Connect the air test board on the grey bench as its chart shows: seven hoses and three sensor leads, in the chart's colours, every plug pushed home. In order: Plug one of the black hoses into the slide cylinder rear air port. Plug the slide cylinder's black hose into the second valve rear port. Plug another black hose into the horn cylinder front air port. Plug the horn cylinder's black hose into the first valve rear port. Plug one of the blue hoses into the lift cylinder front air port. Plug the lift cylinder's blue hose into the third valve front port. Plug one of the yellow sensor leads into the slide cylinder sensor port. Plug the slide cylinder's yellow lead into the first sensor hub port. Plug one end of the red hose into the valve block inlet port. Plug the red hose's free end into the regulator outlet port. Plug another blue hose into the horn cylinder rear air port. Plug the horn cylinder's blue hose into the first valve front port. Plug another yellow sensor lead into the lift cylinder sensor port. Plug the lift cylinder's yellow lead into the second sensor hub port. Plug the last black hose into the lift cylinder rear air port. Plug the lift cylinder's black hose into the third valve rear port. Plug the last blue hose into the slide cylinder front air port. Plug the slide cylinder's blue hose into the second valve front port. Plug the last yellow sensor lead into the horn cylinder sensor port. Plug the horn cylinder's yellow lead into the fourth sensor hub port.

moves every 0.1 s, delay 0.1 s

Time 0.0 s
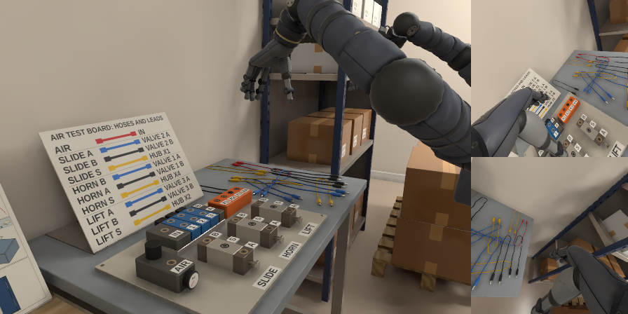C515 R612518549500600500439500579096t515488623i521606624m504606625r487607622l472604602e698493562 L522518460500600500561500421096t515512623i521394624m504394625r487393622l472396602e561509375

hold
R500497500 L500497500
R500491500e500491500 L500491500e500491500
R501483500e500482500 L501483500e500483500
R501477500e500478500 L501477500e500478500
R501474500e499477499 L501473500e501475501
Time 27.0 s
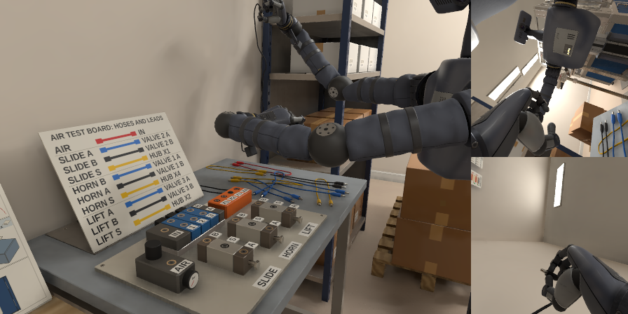C515 R521453577407505462526436428000t518536606i519556607m507545563r490543556l478542551e601521584 L545550506559552562425564517013t518473606i517433607m506457574r491460566l479461560e551541429

hold
hold
hold
hold
hold
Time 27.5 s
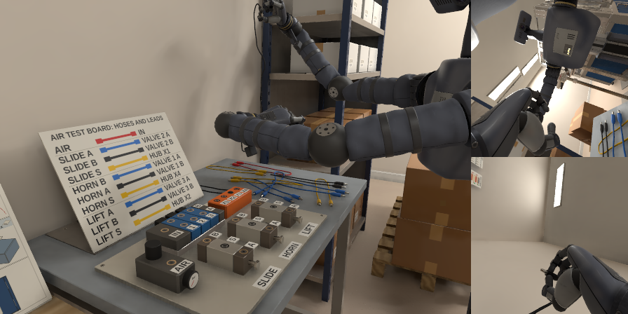C515 R521453577407505463526436428000t518536606i519556607m507545563r490543556l478542551e601521584 L545550506559552562425564517013t518473606i517433607m506457574r491460566l479461560e551541429

hold
hold
hold
hold
hold
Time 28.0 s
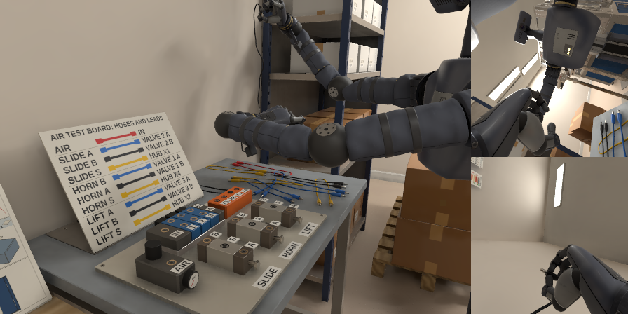C515 R521453577407505463526436428000t518536606i519556607m507545563r490543556l478542551e601521584 L545550506559552562425564517013t518473606i517433607m506457574r491460566l479461560e551541429

hold
hold
hold
hold
hold
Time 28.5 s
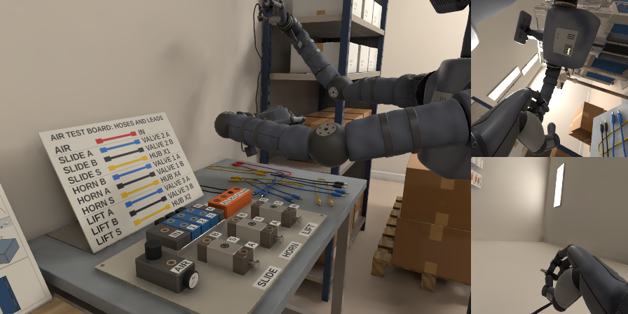C515 R521453577407505463526436428000t518536606i519556607m507545563r490543556l478542551e601521584 L545550506559552562425564517013t518473606i517433607m506457574r491460566l479461560e551541429

hold
hold
hold
hold
hold
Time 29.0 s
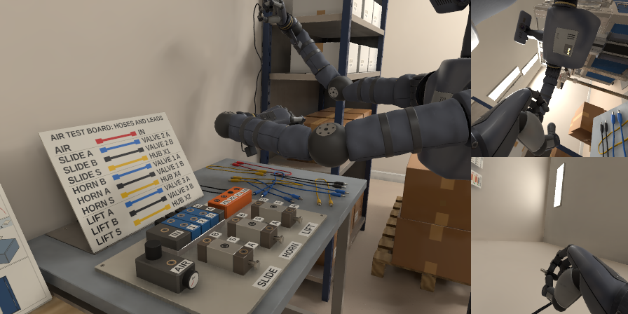C515 R521453577407505462526436428000t518536606i519556607m507545563r490543556l478542551e601521584 L545550506559552562425564517013t518473606i517433607m506457574r491460566l479461560e551541429

hold
hold
hold
hold
hold
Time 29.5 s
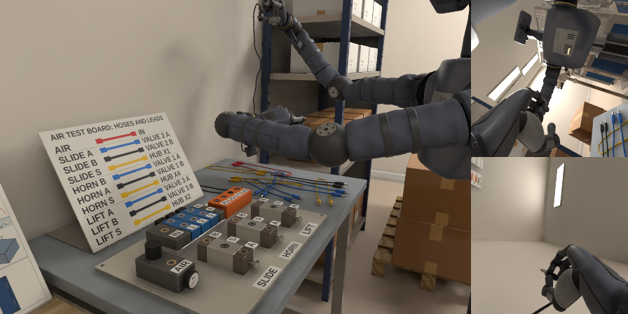C515 R521453577407505462526436428000t518536606i519556607m507545563r490543556l478542551e601521584 L545550506559552562425564517013t518473606i517433607m506457574r491460566l479461560e551541429

hold
hold
hold
hold
hold
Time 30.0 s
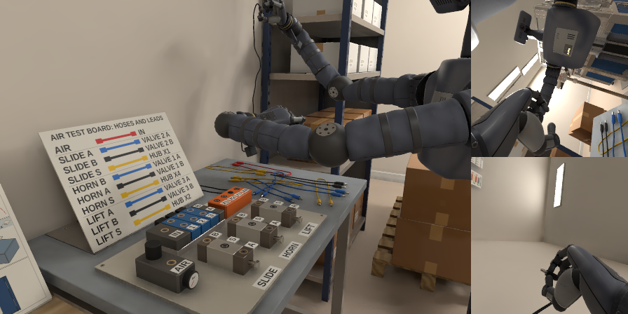C515 R521453577407505462526436428000t518536606i519556607m507545563r490543556l478542551e601521584 L545550506559552562425564517013t518473606i517433607m506457574r491460566l479461560e551541429

hold
hold
hold
hold
hold
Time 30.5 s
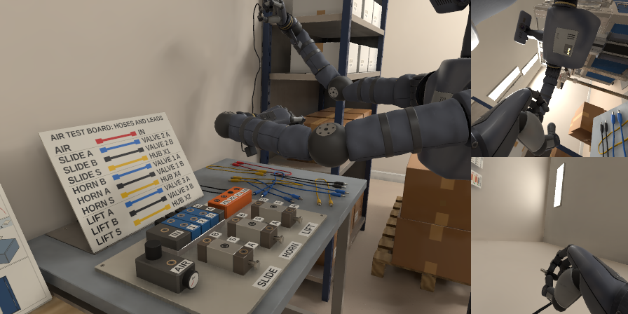C515 R521453577407505462526436428000t518536606i519556607m507545563r490543556l478542551e601521584 L545550506559552562425564517013t518473606i517433607m506457574r491460566l479461560e551541429

hold
hold
hold
hold
hold
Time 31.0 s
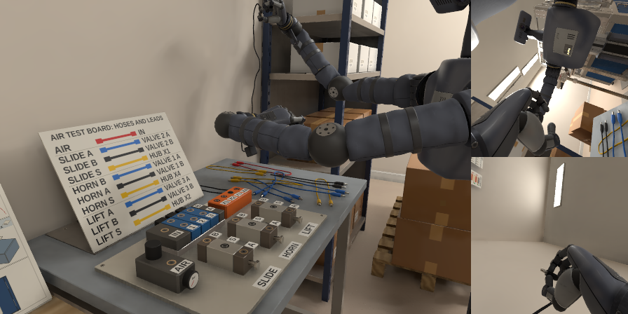C515 R521453577407505462526436428000t518536606i519556607m507545563r490543556l478542551e601521584 L545550506559552562425564517013t518473606i517433607m506457574r491460566l479461560e551541429

hold
hold
hold
hold
hold
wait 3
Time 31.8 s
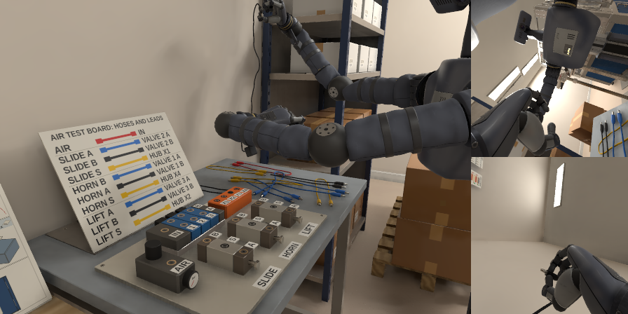C515 R521453577407505462526436428000t518536606i519556607m507545563r490543556l478542551e601521584 L545550506559552562425564517013t518473606i517433607m506457574r491460566l479461560e551541429

R514502495e513512507
R529505491e523520514
R540507488e530524516
R545507486
R546507484
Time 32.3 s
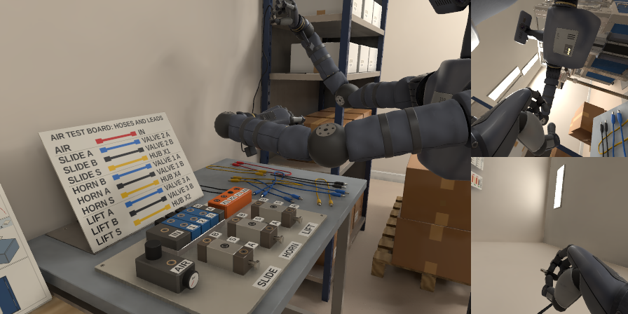C515 R534456573407505463525436427000t518536606i519556607m507545563r490543556l478542551e610528589 L545550506559552562425564517013t518473606i517433607m506457574r491460566l479461560e551541429

R545508484 L500500499
R544508484e539516510
R545508485t502517492i505481484
R545508486
R543511486
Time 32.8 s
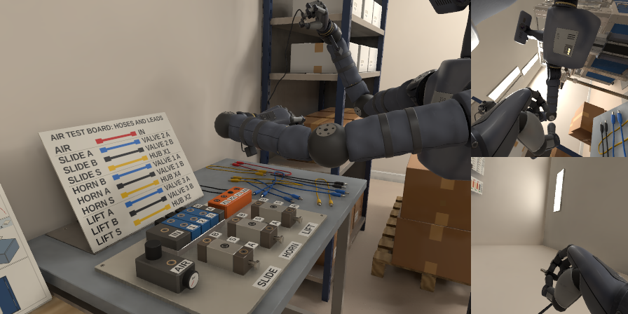C515 R559460564407505463525436427000t518536606i519556607m507545563r490543556l478542551e631539595 L545549506559552562425564517013t518473606i517433607m506457574r491460566l479461560e551541429

R537518488
R529524490
R518529494
R509533498
R503533500e504531483
